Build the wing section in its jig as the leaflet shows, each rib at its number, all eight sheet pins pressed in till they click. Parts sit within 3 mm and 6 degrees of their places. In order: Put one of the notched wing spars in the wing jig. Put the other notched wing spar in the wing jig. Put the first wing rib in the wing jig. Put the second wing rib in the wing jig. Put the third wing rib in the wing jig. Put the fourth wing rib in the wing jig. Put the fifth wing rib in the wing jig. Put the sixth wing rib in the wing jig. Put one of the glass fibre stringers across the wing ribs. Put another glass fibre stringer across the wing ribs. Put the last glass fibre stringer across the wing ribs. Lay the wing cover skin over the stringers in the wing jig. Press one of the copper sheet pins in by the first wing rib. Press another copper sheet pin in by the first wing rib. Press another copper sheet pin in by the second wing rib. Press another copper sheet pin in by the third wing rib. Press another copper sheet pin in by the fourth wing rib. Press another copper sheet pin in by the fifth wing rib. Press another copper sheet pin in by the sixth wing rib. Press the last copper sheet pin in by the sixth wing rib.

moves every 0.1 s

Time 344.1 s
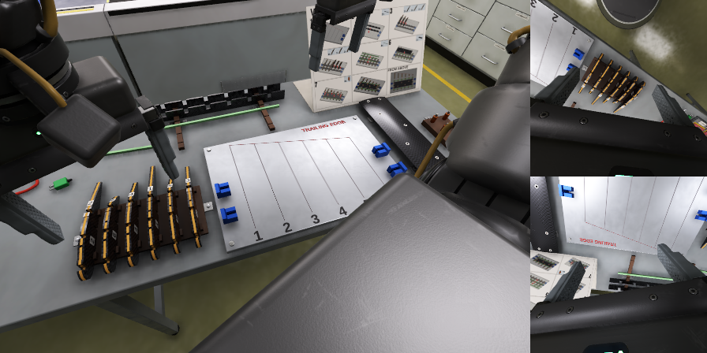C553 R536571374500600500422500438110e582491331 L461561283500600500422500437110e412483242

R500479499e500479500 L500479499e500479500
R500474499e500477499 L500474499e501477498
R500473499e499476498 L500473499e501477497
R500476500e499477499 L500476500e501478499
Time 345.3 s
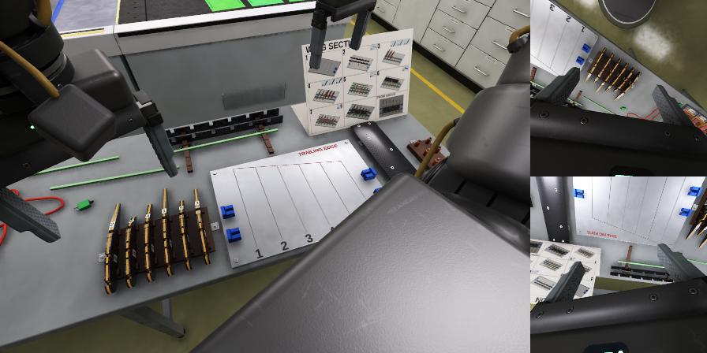C553 R536569374500600500422500438110e582490331 L461560283500600500422500437110e412482241

R500482500e500480502 L500482500e499481502
R500487500e501484503 L500487500e498484503
R499494500e501491502 L500494500e499491502
hold
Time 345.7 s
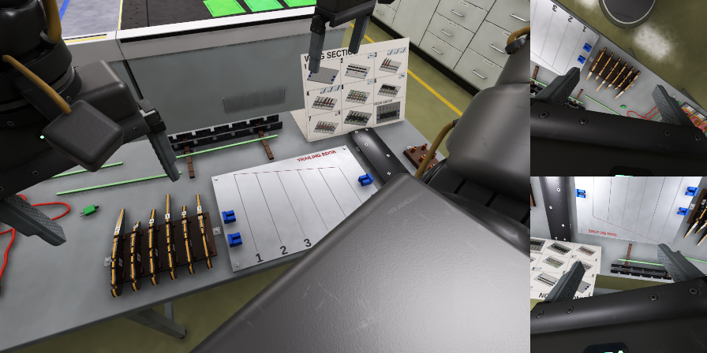C553 R536571374500600500422500438110e582490332 L461562283500600500422500438110e411482242

hold
hold
hold
L490507497500495500460
L480517495500490500460
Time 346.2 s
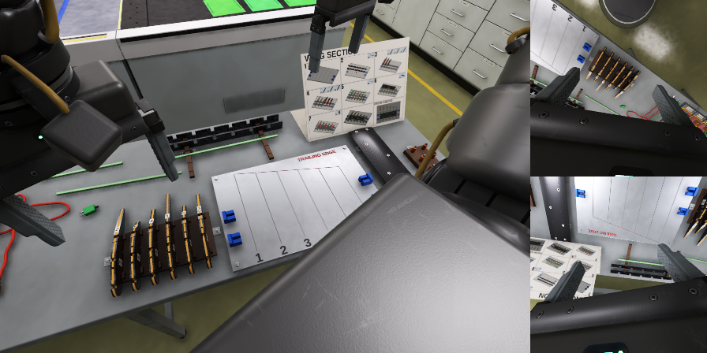C553 R536571374500600500422500438110e582490332 L460563283500600500424500436108e410483242

L469526493500485500460
L463530493500482500460
R499499500 L461532492500481500465
L462532491500481500500
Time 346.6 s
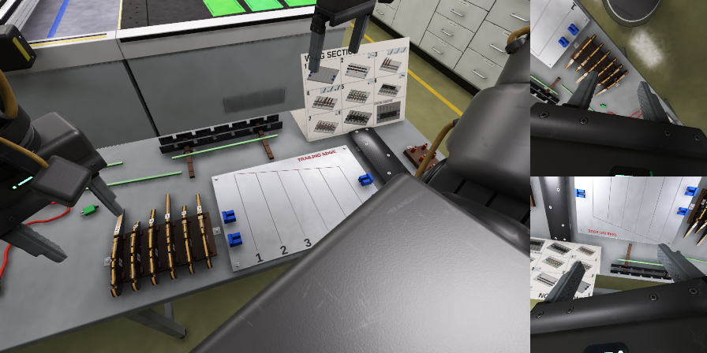C553 R536571374500600500422500438110e582490332 L446575280500600500441500419053e397491242

L462532491500481500500
L462532491500481500500
L462532491500481500500
L461533492500481500500
